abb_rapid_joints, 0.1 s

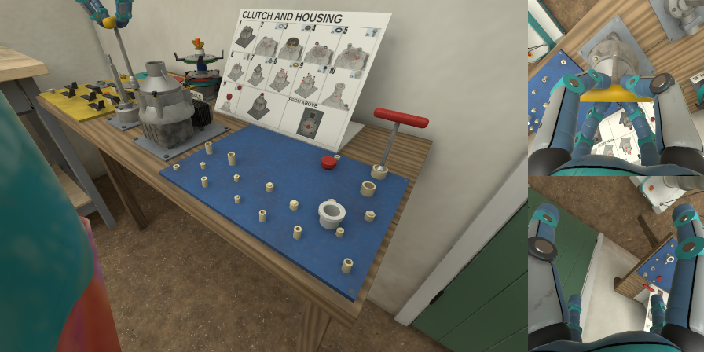R joints 121 70 -77 96 127 -109 -32, 382 -249 1301, 0 0 -100, 0 100 0, 126, tips 0 -73 123, 72 0 123, 0 72 123, -72 0 123. L joints 68 120 -82 98 -70 78 97, 283 642 1056, 0 1 -100, -27 96 1, 18, tips 0 15 122, 16 0 122, 0 -16 122, -16 0 122. Torso joints 481. Base. Head 47 37. Camera 135 64 1088, 54 58 -61, 73 -68 0
T_ROB_R: MoveAbsJ [121.4,70.1,-77.5,95.5,126.6,-109.3,-32.4], vmax, fine, tool0;
T_ROB_R: g_MoveTo 126.1;
T_ROB_R: Set_thumb [0.0,-72.6,123.2];
T_ROB_R: Set_index [72.4,0.0,123.3];
T_ROB_R: Set_middle [0.0,72.4,123.3];
T_ROB_R: Set_ring [-72.4,0.0,123.3];
T_ROB_L: MoveAbsJ [68.3,120.1,-81.8,98.1,-70.0,77.5,97.1], vmax, fine, tool0;
T_ROB_L: g_MoveTo 18.3;
T_ROB_L: Set_thumb [0.0,15.4,122.1];
T_ROB_L: Set_index [15.9,0.0,122.1];
T_ROB_L: Set_middle [0.0,-16.3,122.0];
T_ROB_L: Set_ring [-15.8,0.0,122.0];
Set_torso [481.1];
Set_base [0.0,0.0,0.0];
Set_head [47.2,37.4];

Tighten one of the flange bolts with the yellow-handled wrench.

T_ROB_R: MoveAbsJ [121.4,70.1,-77.5,95.5,126.6,-109.3,-32.3], vmax, fine, tool0;
T_ROB_L: MoveAbsJ [67.8,120.3,-81.7,98.4,-69.8,76.9,69.0], vmax, fine, tool0;
T_ROB_L: g_MoveTo 3.8;
T_ROB_L: Set_thumb [0.0,-2.1,111.9];
T_ROB_L: Set_index [-8.1,6.0,107.1];
T_ROB_L: Set_middle [-1.0,4.7,109.0];
T_ROB_L: Set_ring [8.2,6.0,107.0];
Set_base [-0.3,0.1,0.0];
Set_head [47.1,37.4];
